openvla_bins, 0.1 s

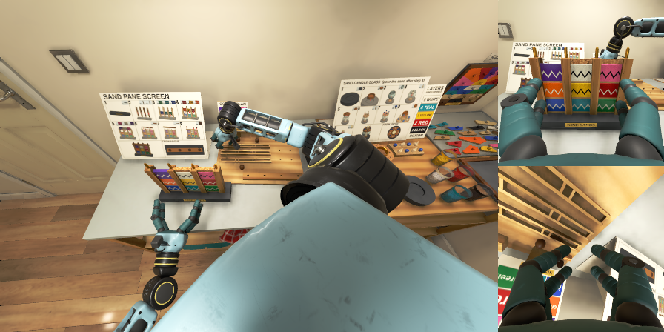R -114 -112 763, -23 26 94, -81 48 -33, 28, tips 18 -22 131, 19 22 131, -19 23 131, -19 -22 131. L -224 127 532, 1 -87 50, 100 1 0, 110, tips 19 63 131, 19 -63 131, -19 -63 131, -19 63 131. Base. Head -49 55. Camera 660, 0 -57 -82

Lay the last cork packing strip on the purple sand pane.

128 125 133 129 134 137 132 128 121 128 128 135 128 128 135 128 128 121 128 128 128 128 128 128 128 250 128 128 128 128 128 128 128 128 128 128 128 128 128 128 128 128 128
